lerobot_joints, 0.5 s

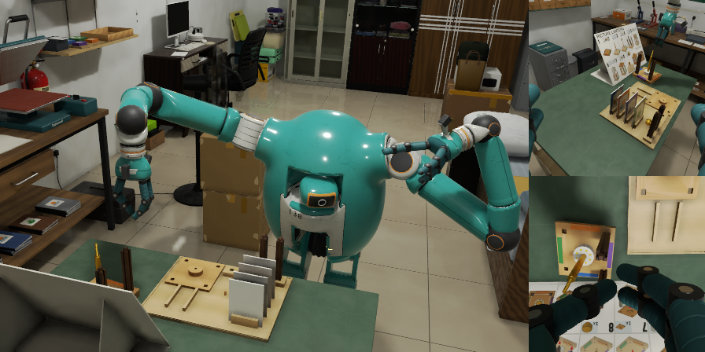R joints 120 89 -93 94 -72 89 114, 494 -380 260, 8 1 -100, -8 100 0, 0, tips 0 -9 140, 12 8 148, -12 8 147. L joints 34 60 62 142 -61 89 -72, 279 247 414, 59 -76 -29, -78 -62 3, 126, tips 0 75 145, 12 -74 147, -12 -74 147. Torso joints 452. Base. Camera 1492 263 873, -88 -27 -40, -31 95 4
{"right_j1.pos": 120.4, "right_j2.pos": 89.1, "right_j3.pos": -92.8, "right_j4.pos": 93.6, "right_j5.pos": -71.6, "right_j6.pos": 89.5, "right_j7.pos": 114.0, "right_grip.pos": 0, "right_thumb_x.pos": 0.0, "right_thumb_y.pos": -8.7, "right_thumb_z.pos": 140.4, "right_index_x.pos": 11.5, "right_index_y.pos": 7.9, "right_index_z.pos": 147.8, "right_middle_x.pos": -11.5, "right_middle_y.pos": 8.0, "right_middle_z.pos": 147.5, "left_j1.pos": 34.3, "left_j2.pos": 59.7, "left_j3.pos": 62.4, "left_j4.pos": 142.1, "left_j5.pos": -60.5, "left_j6.pos": 89.4, "left_j7.pos": -71.5, "left_grip.pos": 100, "left_thumb_x.pos": 0.0, "left_thumb_y.pos": 75.1, "left_thumb_z.pos": 145.4, "left_index_x.pos": 11.5, "left_index_y.pos": -74.1, "left_index_z.pos": 146.5, "left_middle_x.pos": -11.5, "left_middle_y.pos": -74.1, "left_middle_z.pos": 146.5, "t1.pos": 452.4, "forward.pos": 0.0, "left.pos": 0.0, "turn_left.pos": 0.0}

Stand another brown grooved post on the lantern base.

{"right_j1.pos": 119.9, "right_j2.pos": 100.5, "right_j3.pos": -84.9, "right_j4.pos": 122.7, "right_j5.pos": -69.9, "right_j6.pos": 73.8, "right_j7.pos": 101.4, "right_grip.pos": 29, "right_thumb_x.pos": 0.0, "right_thumb_y.pos": -27.9, "right_thumb_z.pos": 143.8, "right_index_x.pos": 11.5, "right_index_y.pos": 25.8, "right_index_z.pos": 148.1, "right_middle_x.pos": -11.5, "right_middle_y.pos": 26.9, "right_middle_z.pos": 148.0, "left_j1.pos": 34.3, "left_j2.pos": 59.7, "left_j3.pos": 62.4, "left_j4.pos": 142.1, "left_j5.pos": -60.5, "left_j6.pos": 89.4, "left_j7.pos": -71.5, "left_grip.pos": 100, "left_thumb_x.pos": 0.0, "left_thumb_y.pos": 75.2, "left_thumb_z.pos": 145.4, "left_index_x.pos": 11.5, "left_index_y.pos": -74.1, "left_index_z.pos": 146.5, "left_middle_x.pos": -11.5, "left_middle_y.pos": -74.1, "left_middle_z.pos": 146.5, "t1.pos": 452.4, "forward.pos": -0.2, "left.pos": -0.2, "turn_left.pos": 0.0}
